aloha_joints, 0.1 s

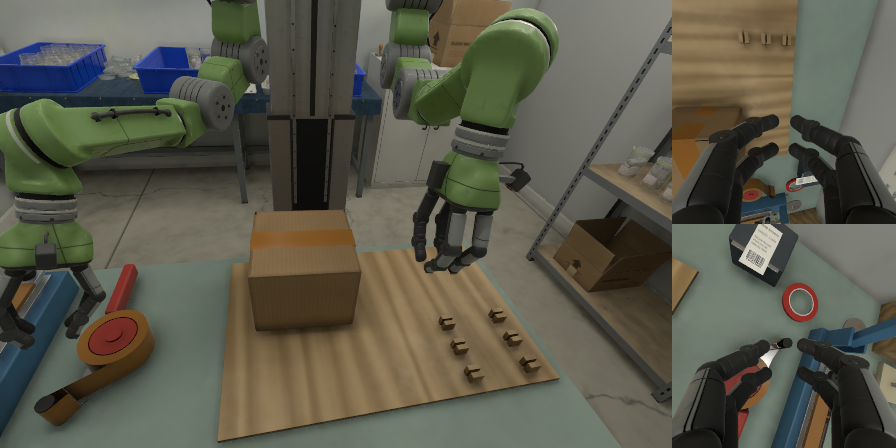R joints 28 -8 67 47 33 -91 61, 598 -450 957, 48 -15 -87, 37 -86 35, 29, tips 18 -23 146, 18 23 147, -18 23 147, -18 -23 147. L joints -9 16 58 47 134 137 -40, 632 79 1057, 20 -14 -97, 98 1 20, 12, tips 18 14 146, 18 -13 146, -18 -14 146, -18 14 146. Torso joints 767. Base. Camera 916 -144 1365, -76 19 -62, 19 98 7
[-0.162, 0.273, 1.021, 0.814, 2.347, 2.391, -0.704, 0.09, 0.018, 0.014, 0.146, 0.018, -0.013, 0.146, -0.018, -0.014, 0.146, -0.018, 0.014, 0.146, 0.497, -0.135, 1.163, 0.821, 0.571, -1.584, 1.066, 0.23, 0.018, -0.023, 0.146, 0.018, 0.023, 0.147, -0.018, 0.023, 0.147, -0.018, -0.023, 0.147, 0.767, 0.000, 0.000, 0.000]

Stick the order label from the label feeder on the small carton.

[-0.165, 0.295, 1.000, 0.804, 2.353, 2.379, -0.694, 0.09, 0.018, 0.014, 0.146, 0.018, -0.014, 0.146, -0.018, -0.014, 0.146, -0.018, 0.014, 0.146, 0.497, -0.114, 1.148, 0.806, 0.567, -1.576, 1.061, 0.23, 0.018, -0.023, 0.146, 0.018, 0.022, 0.147, -0.018, 0.022, 0.147, -0.018, -0.023, 0.147, 0.767, -0.002, 0.001, 0.000]
